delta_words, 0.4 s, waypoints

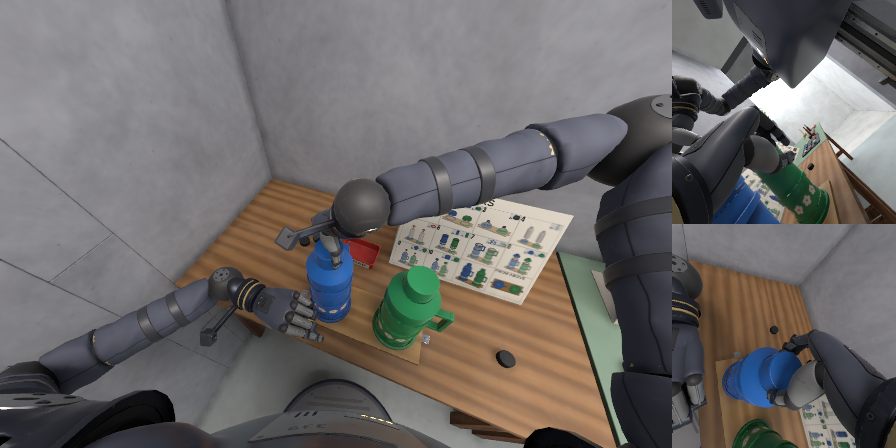R -16 410 276, 5 99 -9, -44 11 89, 56, tips 16 11 124, 24 82 125, 6 83 125, -10 43 56, -22 41 51. L -42 486 127, 79 57 -21, -47 79 39, 2, tips 15 -35 125, 16 -59 126, 6 -44 74, -10 -40 66, -21 -39 59. Base. Camera 1482, 0 75 66, 100 0 0

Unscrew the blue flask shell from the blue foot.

R right 2 down 4 ccw 36 close 15t498526496i498487499m500489498r500500500l501499501 L away 1 open 1t500500500i500500500m500500500r500500500l500500500 B500500500
